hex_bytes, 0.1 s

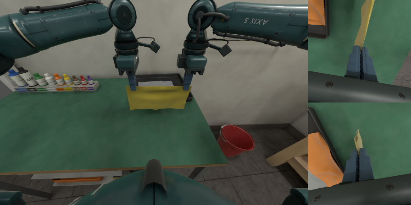R 122 214 337, 0 100 -1, 0 -1 -100, 2. L -78 214 334, 1 100 -1, 0 -1 -100, 2. Base. Head 0 41. Camera 398, 0 66 75, 100 0 0

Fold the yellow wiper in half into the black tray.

800800800800800800FFF800800800800800800FFF800800800800800
